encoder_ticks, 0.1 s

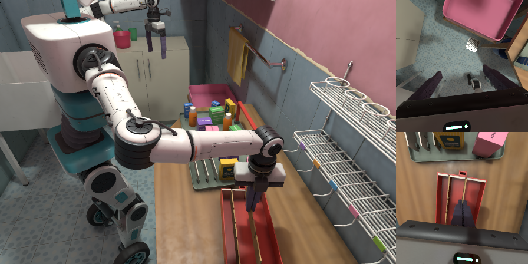R joints 106 107 -115 84 -94 79 -69, 252 -668 69, 0 0 -100, 75 -66 0, 2. L joints 96 44 -86 85 -86 99 -138, 521 257 226, 0 0 -100, 0 -100 0, 128. Torso joints 387. Base. Camera -160 -888 687, 52 60 -61, 76 -65 2
3249,3260,737,3009,982,2952,1259,2,3143,2544,1069,3016,1067,3170,478,128,387,0,0,2048

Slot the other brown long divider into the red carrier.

3227,3248,711,2997,998,2904,1257,0,3146,2543,1071,3013,1070,3174,477,128,383,0,0,2048
